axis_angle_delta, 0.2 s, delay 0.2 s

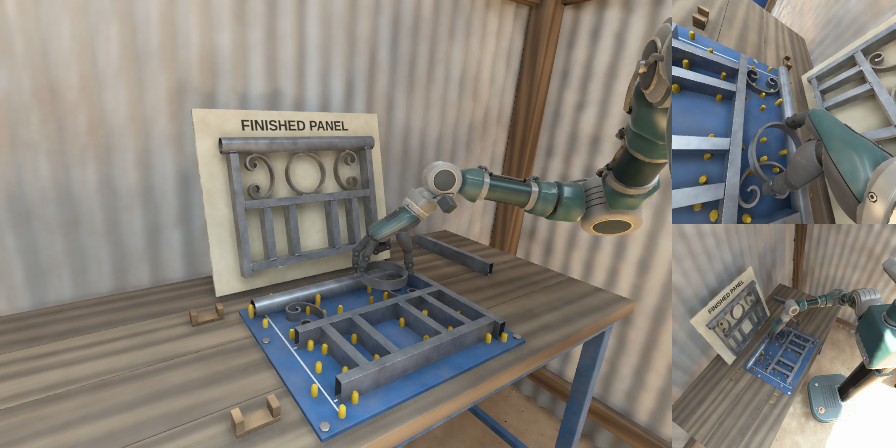R 445 -281 77, -1 -1 -100, 90 44 -1, 94, tips 15 -6 124, 24 104 125, 6 102 126, -10 42 56, -22 42 51. Base. Camera 265 415 400, 37 -88 -30, -92 -40 3

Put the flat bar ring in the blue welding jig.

position: 4.3 5.6 -0.1; rotation: 0.02 -0.06 1.00 7.9; gripper: 8.0; thumb: 0.1 3.4 0.1; index: -0.2 -1.9 0.4; middle: 0.0 -1.6 0.1; ring: -0.1 0.0 0.0; little: 0.1 -0.1 0.1
base: 0.0 0.0 0.0
